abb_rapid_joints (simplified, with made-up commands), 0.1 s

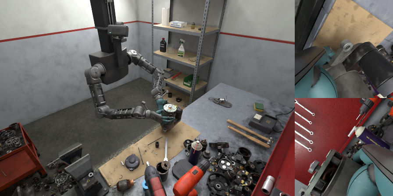R joints 22 17 -14 92 34 -21 80, 711 -152 1071, 56 83 0, 83 -56 -2, 87, tips 12 -2 125, 18 105 124, 3 95 126, -13 96 122. L joints 59 18 -75 87 16 -34 -130, 669 -108 1040, 76 -60 27, -19 18 96, 96, tips 15 36 106, 21 -126 109, 4 -126 109, -13 -131 104. Torso joints 373. Base. Camera 1083 -910 1768, -50 66 -56, 81 59 -2
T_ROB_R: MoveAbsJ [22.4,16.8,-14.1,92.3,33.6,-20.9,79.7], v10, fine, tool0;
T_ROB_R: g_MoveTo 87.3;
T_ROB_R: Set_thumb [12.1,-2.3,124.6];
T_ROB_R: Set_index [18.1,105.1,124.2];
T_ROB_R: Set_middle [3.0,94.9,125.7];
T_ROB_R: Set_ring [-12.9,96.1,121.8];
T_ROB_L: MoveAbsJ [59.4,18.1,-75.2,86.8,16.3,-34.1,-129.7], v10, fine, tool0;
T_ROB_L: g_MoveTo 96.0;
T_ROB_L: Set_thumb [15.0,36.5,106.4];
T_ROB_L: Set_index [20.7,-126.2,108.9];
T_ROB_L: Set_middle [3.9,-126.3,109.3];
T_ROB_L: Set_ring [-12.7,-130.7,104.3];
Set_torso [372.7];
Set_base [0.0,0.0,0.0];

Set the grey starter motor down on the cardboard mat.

T_ROB_R: MoveAbsJ [22.8,17.7,-14.7,92.1,34.5,-20.2,79.3], v40, fine, tool0;
T_ROB_R: g_MoveTo 72.2;
T_ROB_R: Set_thumb [16.5,33.2,124.8];
T_ROB_R: Set_index [19.9,82.7,129.5];
T_ROB_R: Set_middle [4.2,82.0,124.8];
T_ROB_R: Set_ring [-12.7,90.5,122.4];
T_ROB_L: MoveAbsJ [57.9,17.9,-74.4,86.4,13.1,-33.0,-129.0], v60, fine, tool0;
T_ROB_L: Set_thumb [14.9,36.1,106.7];
T_ROB_L: Set_index [21.8,-115.6,114.9];
T_ROB_L: Set_middle [6.0,-124.8,111.4];
T_ROB_L: Set_ring [-12.8,-130.6,104.4];
